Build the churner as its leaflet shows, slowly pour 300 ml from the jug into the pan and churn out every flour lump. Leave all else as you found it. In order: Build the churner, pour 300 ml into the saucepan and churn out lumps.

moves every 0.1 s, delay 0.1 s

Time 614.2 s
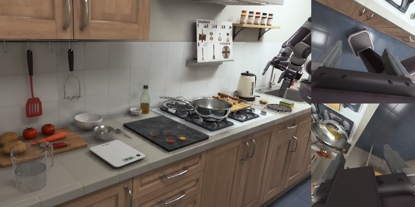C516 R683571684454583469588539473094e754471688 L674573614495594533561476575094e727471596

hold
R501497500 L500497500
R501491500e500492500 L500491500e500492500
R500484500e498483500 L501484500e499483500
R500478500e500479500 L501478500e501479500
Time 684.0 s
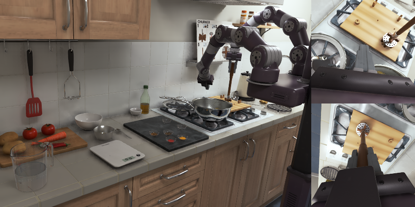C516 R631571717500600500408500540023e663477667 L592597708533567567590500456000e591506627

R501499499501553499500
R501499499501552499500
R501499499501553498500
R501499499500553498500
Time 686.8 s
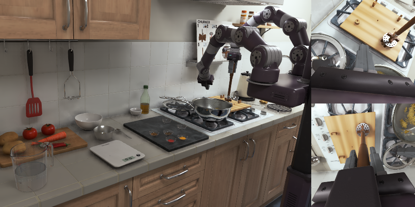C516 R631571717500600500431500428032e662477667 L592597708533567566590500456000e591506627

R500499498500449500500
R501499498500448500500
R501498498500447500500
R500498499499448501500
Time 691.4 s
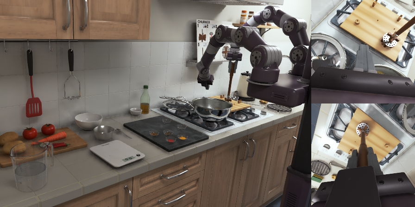C516 R631571717500600500402500521023e662476667 L592597708533567567590500456000e591506627

R501499498501553499500
R501499498501553499500
R501499499500553499500
R501499499500553499500
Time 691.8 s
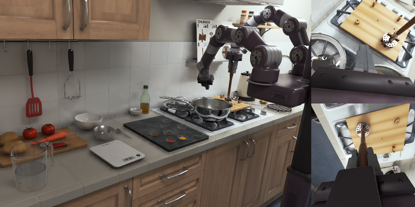C516 R631571717499600500447499585023e663476667 L592597708533567566590500456000e591506627

R501499498500553499500
R501499498500553498500
R501499498500553498500
R501499498500553499500
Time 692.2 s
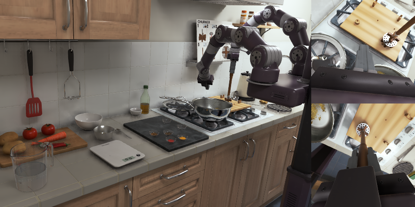C516 R631571717499600500525500597023e663476667 L592597708533567566590500456000e591506627

R501499498500553499500
R501499498500553499500
R501499498500553499500
R501499498500553499500
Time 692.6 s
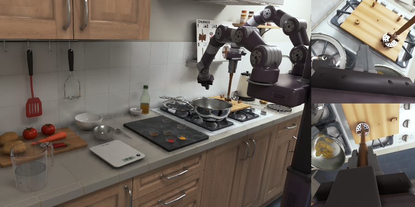C516 R631571717499600501587500549023e663476667 L592597708533567567590500456000e591506627

R501499498500552499500
R501499498500553499500
R501499499500553499500
R501499499500554499500
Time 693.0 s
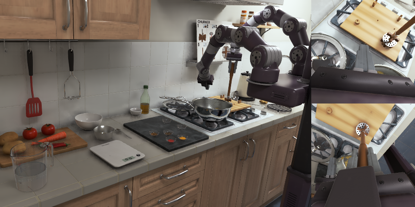C516 R631571717500600500596501471023e662476666 L592597708533567567590500456000e591506627

R502499499500555499500
R502499498500554499500
R501500498500555499500
R501500498500555499500
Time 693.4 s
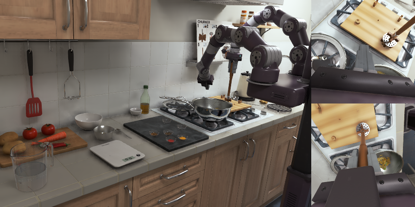C516 R631571717499600500546501411023e663476667 L592597708533567566590500456000e591506627

R500499498500553499500
R500499498500554499500
R500499498500552499500
R500500499500542500500
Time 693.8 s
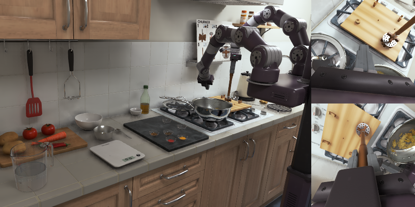C516 R631571717500600500468500405024e662476667 L592597708533567566590500456000e591506627

R500499499500527500500
R501499499500510500500
R501499499500498500510
R501499499500495500509
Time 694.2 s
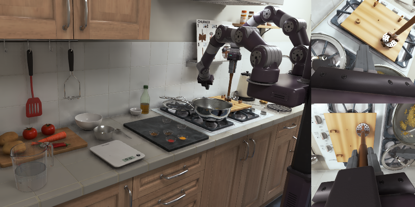C516 R631571717500600500433500426023e662476667 L592597708533567567590500456000e591506627

hold
R500499498
hold
hold
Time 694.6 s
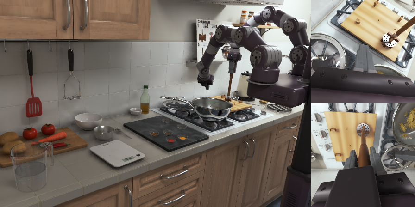C516 R631571717500600500436500423032e662477667 L592597708533567566590500456000e591506627

hold
R500499499500500500508 L498499496500502502500
R502499497500500500514 L496500493500504504510
R511498491 L493500491501506506507
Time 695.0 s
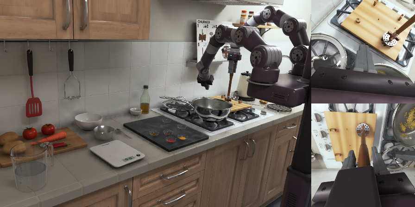C516 R631571716500600500436500423046e663476667 L591597707533568566588502453000e590506626

R519497484501499500504 L491500488501509508509
R521496480501495500500 L488501483500512510500
R518496482501489500500 L484502478500515513509
R511497486502481499500 L479503472500520516500
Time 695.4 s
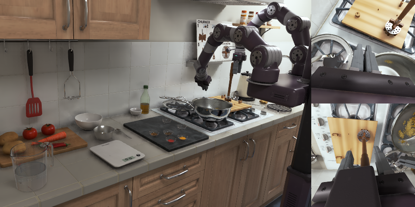C516 R638571710500600501441501420050e666472663 L587598702533571562580514441015e588505625

R505498491503473499500 L475504467499523518508
R503498492504467499500 L471504461498527520500
R503498491505463499500 L467504455498530522509
R503498489505459500500 L466504450497532522500
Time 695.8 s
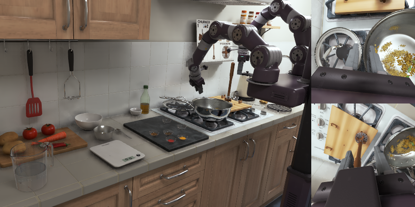C516 R640570706500600507480507402050e669468658 L574600687532581550546533417032e581502620

R503497487505455500500 L466504447496534521508
R504498487506453500500 L466503447495533519500
R504498488506452499500 L466501446494533517507
R504498491507453496500 L467500446493533515500
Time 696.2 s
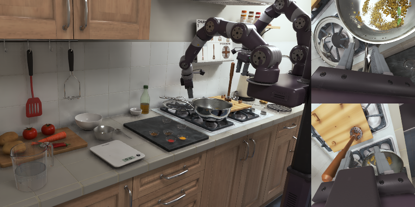C516 R641569701493599514548516413050e672464652 L557602665526591532489536407047e574498613

R503499494509454495500 L468500446493532514508
R502499496510454494500 L469498446492531513500
R502499497511455493500 L469496444491532512507
R503499497510460493500 L470495444490531510500
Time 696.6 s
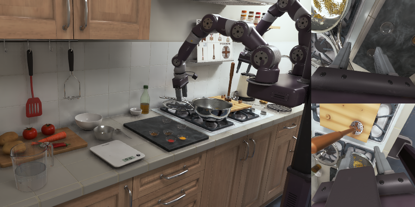C516 R642569699490597522593517469050e674462647 L542602642517598513441521422062e568494605

R502498497509464494500 L471494444489531508508
R502498498508467495500 L471492444489531507500
R502499498507471496500 L471490444488530506507
R501499498506477496500 L473489444487530505500
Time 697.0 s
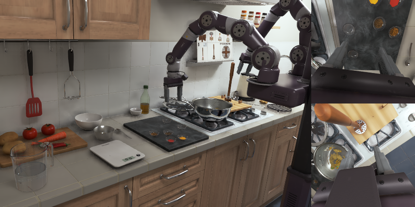C516 R642569698485595529597508523050e676461645 L528599618507600494410503457077e564491597

R501499499505481497500 L473487443487530504507
R502499499503485498500 L475485444486529502500
R502500498502490498500 L477485447485528501505
R502500499502493499500 L479485453486525501500
